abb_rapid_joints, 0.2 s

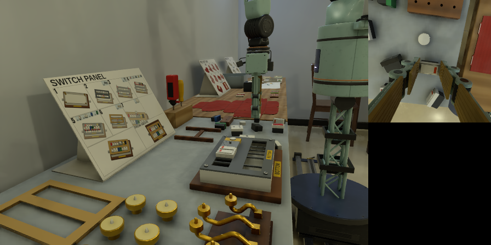R joints -51 61 127 0 -7 51, 395 443 60, 0 0 -100, 0 -100 0, 43. Torso joints 345. Base. Camera 284 1505 304, 38 -89 -26, -92 -38 -5
MoveAbsJ [-50.5,60.8,126.5,-0.5,-7.4,50.9], vmax, fine, tool0;
g_MoveTo 43.4;
Set_torso [344.6];
Set_base [0.0,0.0,0.0];

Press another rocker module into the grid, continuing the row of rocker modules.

MoveAbsJ [-52.3,58.2,124.4,0.4,-2.6,48.8], vmax, fine, tool0;
g_MoveTo 34.9;
